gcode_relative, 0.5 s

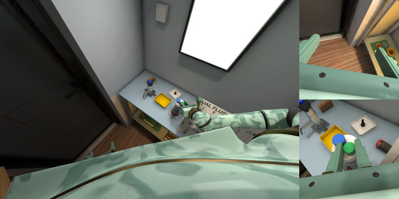R 365 -302 179, 85 0 -53, 0 -100 -1, 22. L 209 242 102, 76 20 -61, 25 -97 0, 110. Base. Camera 81 -14 750, 53 -11 -84, -21 -98 0

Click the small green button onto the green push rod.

T1 G91 G1 X0.1 Y-0.3 Z10.6 A0.0 B0.0 C0.0 S12.7
